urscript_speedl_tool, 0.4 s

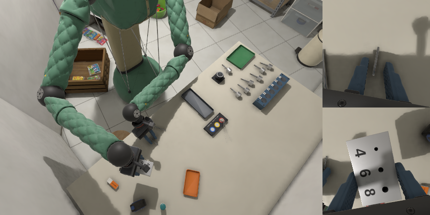R -86 890 122, 24 97 -6, -25 0 -97, 60. L -33 1001 274, 46 79 -41, -67 1 -74, 26. Camera 1021, 1 91 42, 100 -1 0

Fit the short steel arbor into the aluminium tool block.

speedl(in_tool([0.000, 0.000, 0.000, 0.00, 0.00, 0.00]), a=5) # right
rq_move(140) # right
speedl(in_tool([-0.007, -0.002, 0.010, 0.00, 0.00, 0.00]), a=5) # left
rq_move(195) # left
